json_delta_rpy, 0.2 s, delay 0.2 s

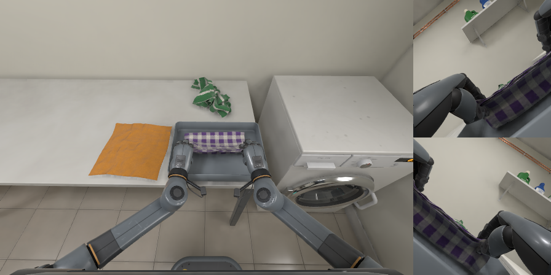R 534 -146 875, 77 9 -64, 63 8 77, 0, tips 14 38 125, 24 53 125, 6 55 127, -13 48 121. L 538 67 876, 77 -5 -64, -64 6 -77, 0, tips 16 -36 124, 24 -51 125, 6 -51 126, -13 -47 121. Base. Head 0 52. Camera 126 0 1464, 62 0 -78, 0 -100 0

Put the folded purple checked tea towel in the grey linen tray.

{"right": {"position": {"x": -2.7, "y": -0.2, "z": -0.6}, "rotation": {"roll": 0.0, "pitch": 0.9, "yaw": 0.0}}, "left": {"position": {"x": -2.5, "y": -0.1, "z": -0.2}, "rotation": {"roll": 0.5, "pitch": 0.8, "yaw": 0.0}}}
